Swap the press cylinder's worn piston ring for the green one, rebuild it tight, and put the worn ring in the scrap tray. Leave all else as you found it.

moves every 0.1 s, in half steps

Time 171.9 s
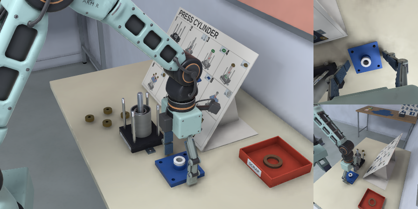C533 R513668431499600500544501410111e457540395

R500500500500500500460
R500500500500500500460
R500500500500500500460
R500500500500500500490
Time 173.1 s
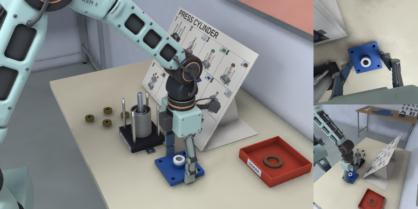C533 R513666431499600500544501410095e457540395

R499442501
R499422504
R493408510
R488404516
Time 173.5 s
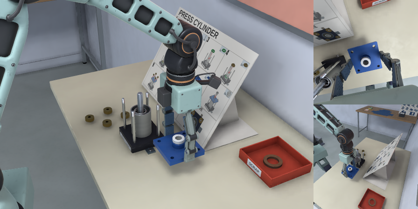C533 R512649432499600500544501410095e450535391

R481406523
R477410530
R468420542
R460430553
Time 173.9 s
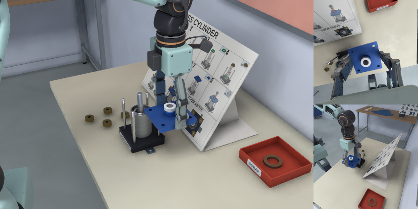C533 R506630440499600500544500410095e442532388

R452442565
R448458569
R445476572
R445492572
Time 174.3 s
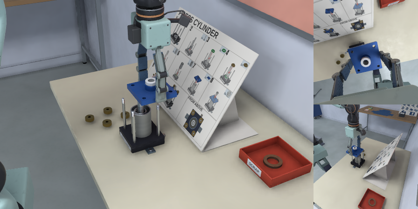C533 R496623453499600500544500410095e438531390

R453506560500500500500
R465514544
R481518526
R492518511
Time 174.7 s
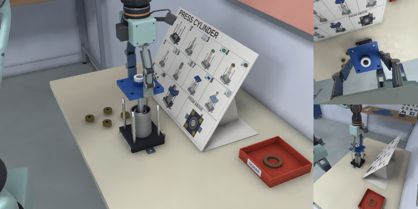C533 R488626463499600499544500410095e438532394

R499510501
hold
hold
R500512500500502500500
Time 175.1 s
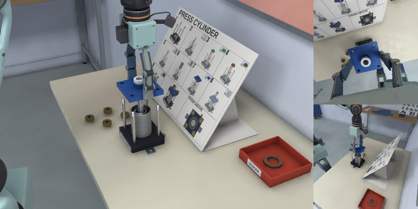C533 R488627463499600500544500410095e439533394

R500528500500504500500
R500538500
R500536500
R500528500
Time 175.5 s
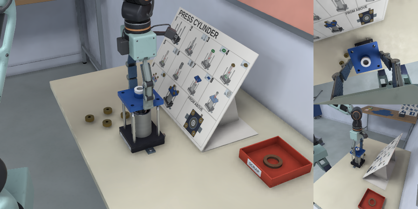C533 R488636463499600499542500409095e440534396

R499518499
hold
R500500500
hold
hold
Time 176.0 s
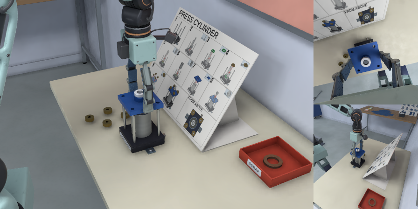C533 R487637463499600500542500409095e441534397

R500512500
R500524500500502500500
R500526500
R500518500
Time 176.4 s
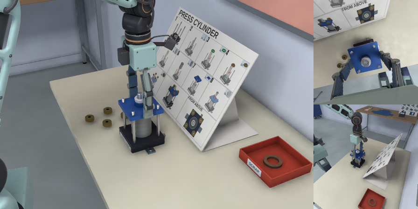C533 R487642463499600499541500409095e442535398

R500508500
R500502500
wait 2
R500504500500500500517
hold
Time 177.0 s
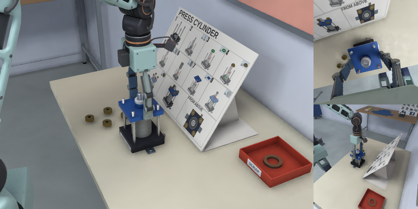C533 R487643463499600500541500409096e442535398

hold
hold
hold
hold
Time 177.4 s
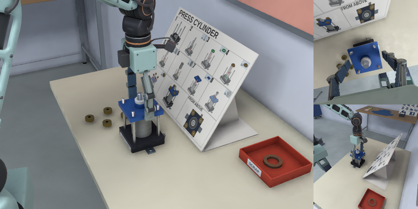C533 R487643463499600500541500409112e442535398

R500492500500492500500
R500478500500476500500
R500458500500456500500
R500438500500434500500
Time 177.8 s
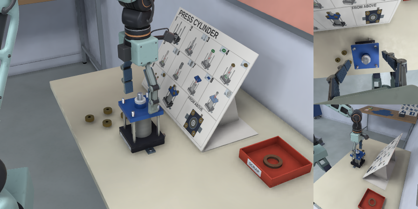C533 R487636463499600500563501422112e441534397

R497432509500420500460
R490438521499418499460
R481456540499418499460
R470478557500418500460
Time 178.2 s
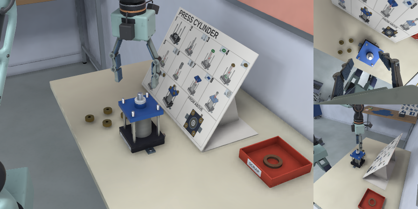C533 R484625469500600500596500474086e441533395

R466506567500418500460
R463532573500418500460
R467556568500418500473
R473574557500418500500
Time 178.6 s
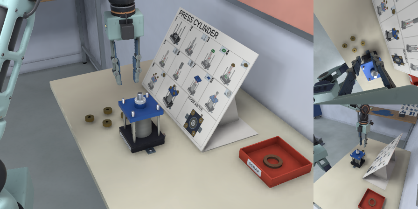C533 R477633484499600499593501536038e446539404

R478584543500418500500
R484590531500418500500
R489586520503422500500
R495576511503426500500
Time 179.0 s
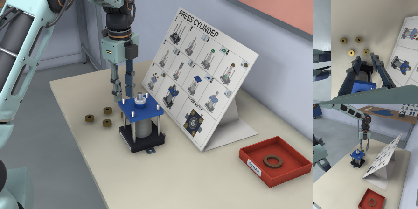C533 R473652490499600499556501583038e453546412

R497558506503444500500
R499542501500472500500
R500524500
hold
